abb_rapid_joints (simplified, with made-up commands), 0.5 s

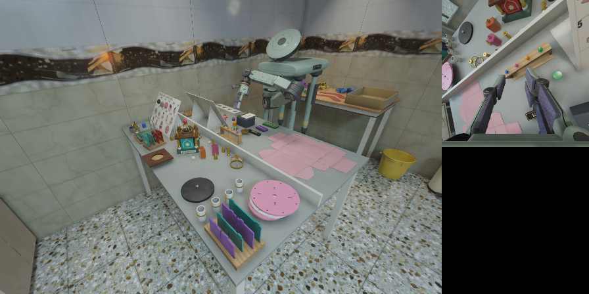R joints -67 114 46 138 78 103 -45, 570 -21 232, 56 18 -81, -41 -79 -46, 37. Torso joints 575. Base. Camera 1434 946 663, -50 -70 -51, -80 60 -4
MoveAbsJ [-66.6,113.6,46.1,138.3,77.6,103.2,-44.8], v10, fine, tool0;
g_MoveTo 36.6;
Set_torso [575.1];
Set_base [0.0,0.0,0.0];

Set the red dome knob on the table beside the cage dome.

MoveAbsJ [-44.2,121.9,51.9,134.9,65.6,104.6,-65.7], v300, fine, tool0;
Set_base [0.0,-0.1,0.0];
